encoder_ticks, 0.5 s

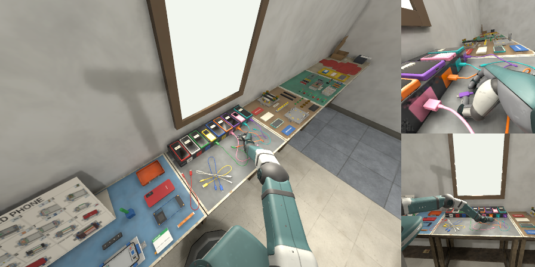R joints -41 86 50 -16 62, 647 567 0, 6 76 -64, 100 -6 2, 13, tips 17 27 106, 17 67 107, 7 44 74. Torso joints 698. Base. Head 52 50. Camera -13 234 825, 40 51 -77, 79 -62 0
1576,3023,2621,1866,2755,13,17,27,106,17,67,107,7,44,74,698,0,0,2048,2640,2617

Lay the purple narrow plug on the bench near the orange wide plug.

1571,3040,2587,1884,2763,12,17,27,106,17,66,108,6,43,75,698,0,0,2048,2640,2617
